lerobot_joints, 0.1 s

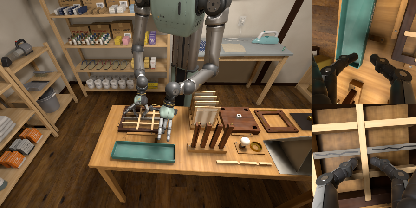R joints 8 13 -47 90 -6 -65 113, 477 -11 26, 38 12 -92, 51 -85 10, 22, tips 0 -20 145, 23 103 129, 0 19 146, -23 103 129. L joints 1 9 -2 103 -33 -76 74, 551 227 125, 42 0 -91, -73 -60 -33, 21, tips 0 20 145, 23 -99 132, 0 -19 147, -23 -99 132. Torso joints 920. Base. Camera 961 526 794, -57 -46 -69, -60 80 -4
{"right_j1.pos": 7.6, "right_j2.pos": 13.0, "right_j3.pos": -46.5, "right_j4.pos": 90.2, "right_j5.pos": -6.3, "right_j6.pos": -65.4, "right_j7.pos": 112.8, "right_grip.pos": 17, "right_thumb_x.pos": 0.0, "right_thumb_y.pos": -20.5, "right_thumb_z.pos": 144.6, "right_index_x.pos": 23.0, "right_index_y.pos": 103.1, "right_index_z.pos": 128.8, "right_middle_x.pos": 0.0, "right_middle_y.pos": 19.0, "right_middle_z.pos": 146.3, "right_ring_x.pos": -23.0, "right_ring_y.pos": 103.1, "right_ring_z.pos": 128.8, "left_j1.pos": 1.2, "left_j2.pos": 8.7, "left_j3.pos": -1.7, "left_j4.pos": 102.7, "left_j5.pos": -33.4, "left_j6.pos": -76.3, "left_j7.pos": 74.5, "left_grip.pos": 17, "left_thumb_x.pos": 0.0, "left_thumb_y.pos": 20.2, "left_thumb_z.pos": 144.5, "left_index_x.pos": 23.0, "left_index_y.pos": -99.2, "left_index_z.pos": 132.2, "left_middle_x.pos": 0.0, "left_middle_y.pos": -18.6, "left_middle_z.pos": 146.8, "left_ring_x.pos": -23.0, "left_ring_y.pos": -99.2, "left_ring_z.pos": 132.2, "t1.pos": 920.3, "forward.pos": 0.0, "left.pos": 0.0, "turn_left.pos": 0.0}

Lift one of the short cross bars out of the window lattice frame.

{"right_j1.pos": 7.6, "right_j2.pos": 13.0, "right_j3.pos": -46.5, "right_j4.pos": 90.2, "right_j5.pos": -6.4, "right_j6.pos": -65.3, "right_j7.pos": 112.9, "right_grip.pos": 15, "right_thumb_x.pos": 0.0, "right_thumb_y.pos": -18.0, "right_thumb_z.pos": 144.6, "right_index_x.pos": 23.0, "right_index_y.pos": 103.2, "right_index_z.pos": 129.0, "right_middle_x.pos": 0.0, "right_middle_y.pos": 16.6, "right_middle_z.pos": 146.3, "right_ring_x.pos": -23.0, "right_ring_y.pos": 103.2, "right_ring_z.pos": 129.0, "left_j1.pos": 1.2, "left_j2.pos": 8.7, "left_j3.pos": -1.7, "left_j4.pos": 102.7, "left_j5.pos": -33.4, "left_j6.pos": -76.2, "left_j7.pos": 74.5, "left_grip.pos": 17, "left_thumb_x.pos": 0.0, "left_thumb_y.pos": 21.1, "left_thumb_z.pos": 144.6, "left_index_x.pos": 23.0, "left_index_y.pos": -102.6, "left_index_z.pos": 128.9, "left_middle_x.pos": 0.0, "left_middle_y.pos": -18.6, "left_middle_z.pos": 146.6, "left_ring_x.pos": -23.0, "left_ring_y.pos": -102.7, "left_ring_z.pos": 128.8, "t1.pos": 920.6, "forward.pos": -0.1, "left.pos": 0.0, "turn_left.pos": 0.0}
